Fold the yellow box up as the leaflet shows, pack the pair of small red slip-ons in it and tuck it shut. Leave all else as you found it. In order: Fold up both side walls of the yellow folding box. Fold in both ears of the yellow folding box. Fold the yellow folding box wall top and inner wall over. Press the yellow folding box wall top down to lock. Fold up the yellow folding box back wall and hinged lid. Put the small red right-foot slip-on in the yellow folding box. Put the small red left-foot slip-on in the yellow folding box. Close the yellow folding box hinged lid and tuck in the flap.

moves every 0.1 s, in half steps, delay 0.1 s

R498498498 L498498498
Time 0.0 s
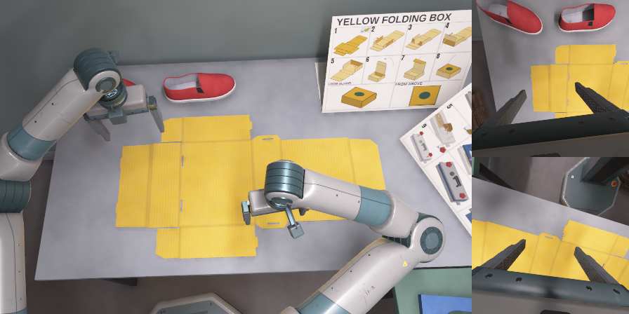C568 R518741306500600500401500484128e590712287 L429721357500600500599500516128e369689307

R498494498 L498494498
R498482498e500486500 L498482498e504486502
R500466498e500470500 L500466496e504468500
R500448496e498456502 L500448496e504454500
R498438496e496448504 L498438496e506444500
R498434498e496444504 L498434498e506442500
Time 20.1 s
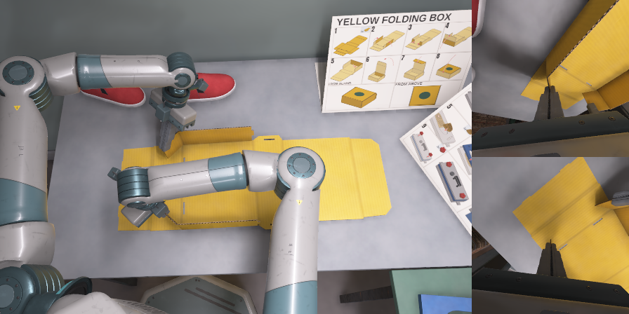C568 R443754313501600505569496572002e527691315 L441752359470588464573496432002e382672361

R561504515496642506500 L567504481504358504500e435506485
R562504501494642506500 L570504497504358504500e435502483
R562506489492640504500e561526479 L569506511506358504500e431494477
R559508477490636502500e559500483 L561506523508360504500e435490479
R553508469490632500500e553494483 L554506533510366502500e437482475
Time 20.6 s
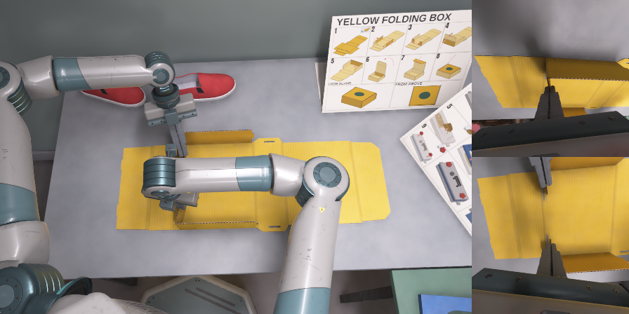C568 R457754317500600503596501470002e539696311 L457752355515589457594501534002e369673359

R544506462490620498500 L542506540512376499500e447478479
R534504460492608498500 L530506541512390497500e461474482
R524504463494588498500 L520504535508410498500
R517504469496566498500 L511504529506432500500
R509502480496540498500 L505504518502458500500
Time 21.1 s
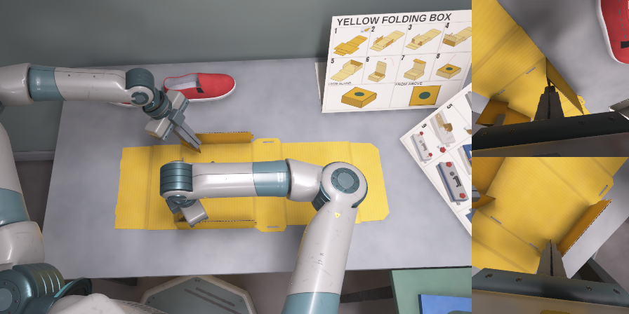C568 R465755310500600498546499411002e548696308 L465753362541590487541495591002e358668354

hold
hold
L498504500
L498504500
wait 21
R498502502500488500500 L496504494498512504500
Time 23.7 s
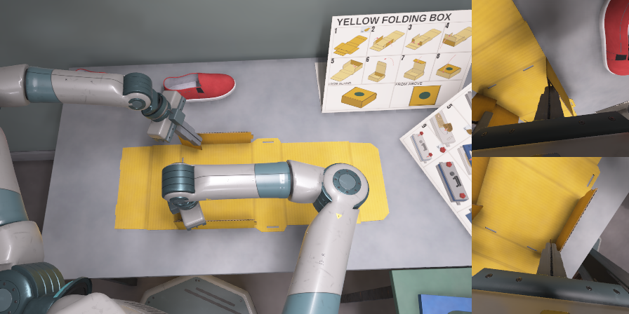C568 R465755309500600497534497406002e549697308 L466753364543590492529494595002e357667354

R491502512500458500500 L489504482496540504500
R481502525500424502500 L480504469494574506500e523532513
R470502533502394502500 L468504457496604506500e535544518
R459502532502378502500 L458504456498620506500
R453502526500374502500 L450506462500626506500
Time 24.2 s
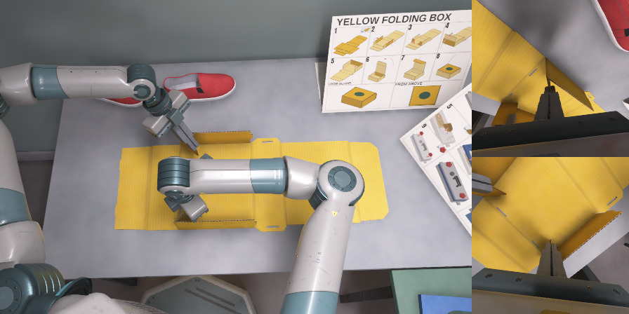C568 R462755314500600498570498429002e547695309 L462752359534590473566498575002e359671355

R453502516500382502500 L449506470500618504500
R458504508498398500500 L453504482502604504500
R470504499498424500522 L464504492502578504522
R484504497496454500500 L480504497502546502500
R494502496 L492504498
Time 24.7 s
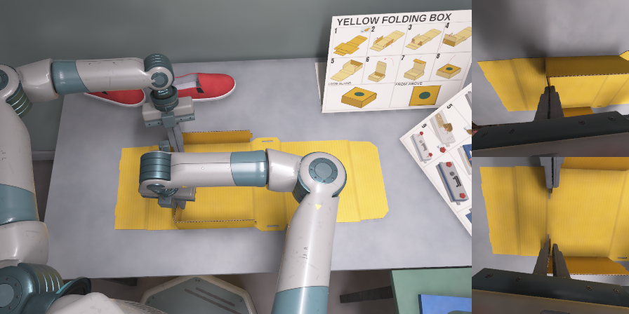C568 R453755318501600499600499494023e538692312 L452753354506591458599499512017e368675359

hold
hold
hold
R500490498 L500490498
R500474498 L500474498e508482502
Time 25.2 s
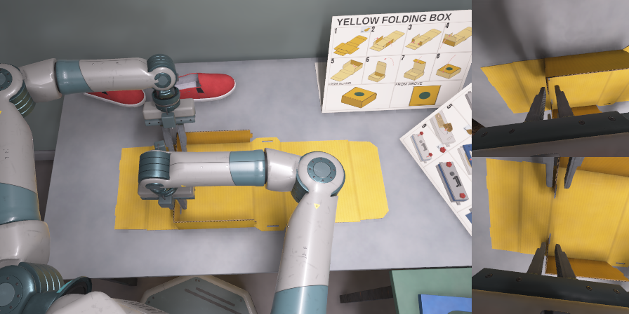C568 R453755317500600498600500500024e537692312 L452753354503591458600500507024e370675359

R500452498 L500452498
R500432496 L502432498
R522430501502500500483 L478428495502502502483
R566444507500500502500 L430446493504502502500
R605472525500500508485 L381476488512502505485
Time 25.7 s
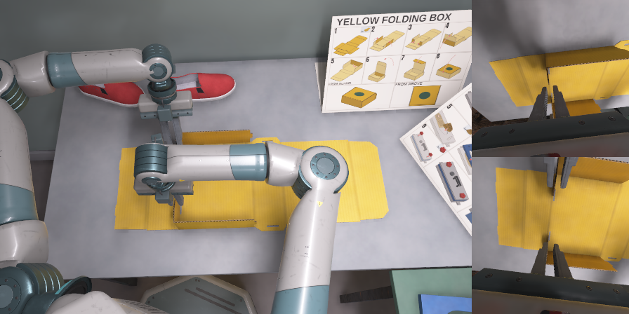C568 R454745318500600499600500500004e537686313 L450743354503591459600500506004e369670358

R622500548499500514500 L355510483522502509500
R615520571499498522500 L349534477533506514500e379496440
R608534585501498526500 L351548475541506518500
R603540593501498528500 L351554475545508518500
R601540595501498528500 L351554475547508520500
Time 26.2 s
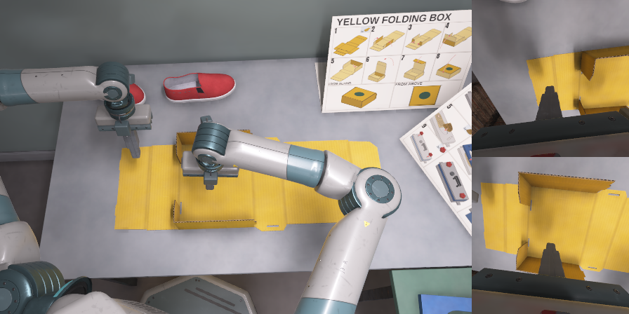C568 R477746330487599498599513501000e562690302 L420747351495597478600506504000e345668348

R599540595501498528500 L373546478541506516500
R597538594503498528500 L421528484527504511500
R582532578503498524500
R557522551503498516500
R527512525 L500498498
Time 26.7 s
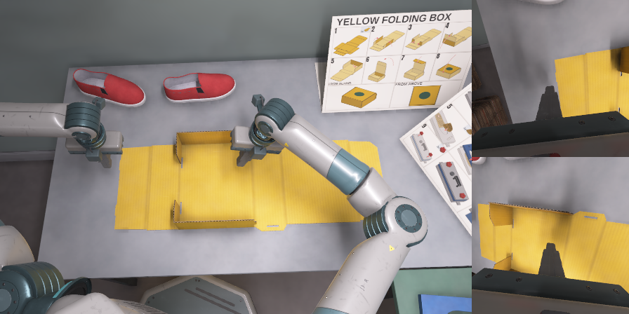C568 R495754348469595498595531502000e577700290 L401754348487599500599513503000e327672335

R508502508
hold
hold
hold
hold
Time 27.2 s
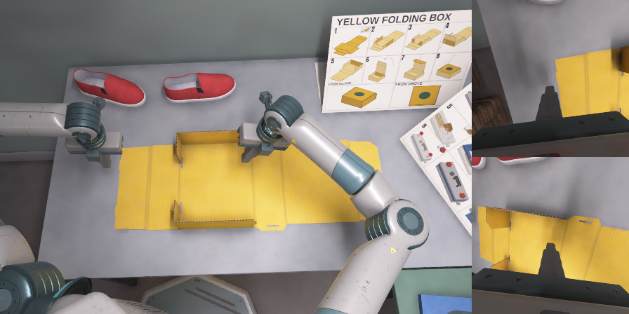C568 R499755351466594499594534503000e578702289 L401754348486599500599514503000e327672335

hold
hold
hold
R502498496
L502498498
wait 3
R500522498 L502526500
R500546500500502502500 L502552502
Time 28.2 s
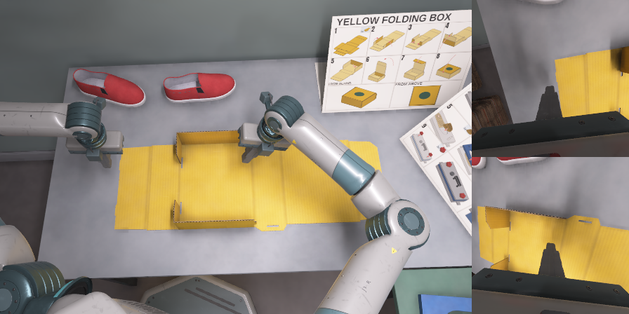C568 R499755351466594499594534503000e578702289 L401754348486599500599514503000e327672335

R500562498 L502568502e517520515
R500560498 L502564502
R500546498 L502550500
R500536498 L502536498
R500524498 L500522496
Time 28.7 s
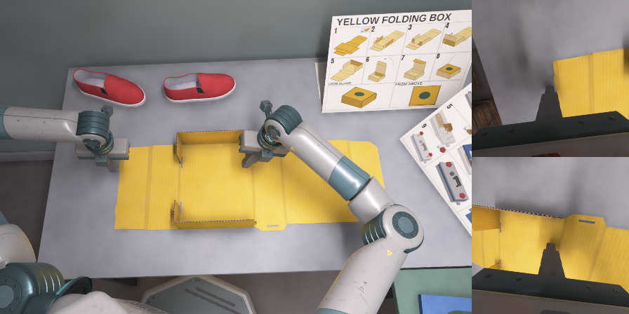C568 R499767351466594499594534502000e577708288 L401767349486599499599514503000e330676337

R500516498 L502514498
R502510498 L506506498
L510502500
L514500499
L516498499
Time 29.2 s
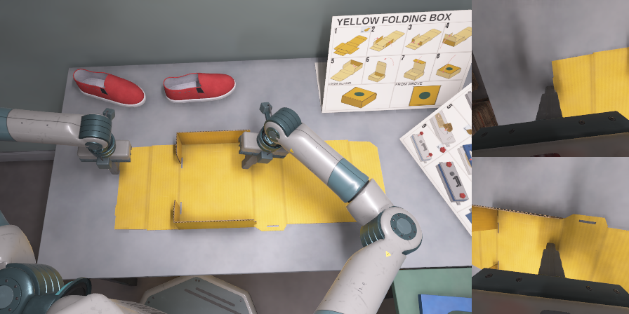C568 R499768351465594499594535502000e577709287 L401769349486599500599514503000e331677338

L516494499
L514486499500502498500
R498510496500500500500 L512476499
L514466499
L518456499502500494500
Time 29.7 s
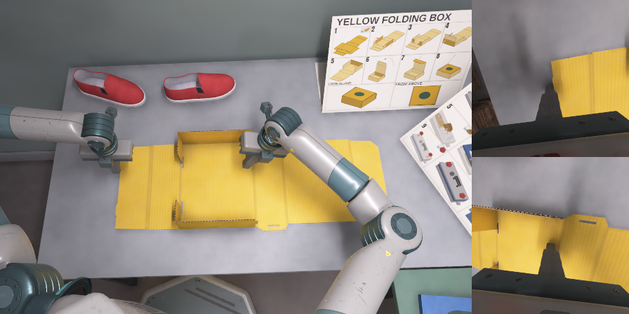C568 R499768352466594499594534502000e577709287 L403767349485599499599515503000e332677339

L524450499502500490500
L532446500501500482500
L540446500501502478500
L548446500501502476500
L558448501501502480500
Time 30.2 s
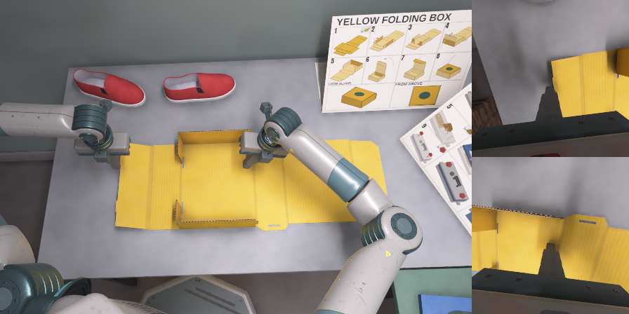C568 R500768352467594500594533502000e577709287 L406757349492600500600508503000e330674337

L574458500501502482500e525478519
L588470502501502484500
L598490501501500480500
L600504501501500478500
L594514502501500474500
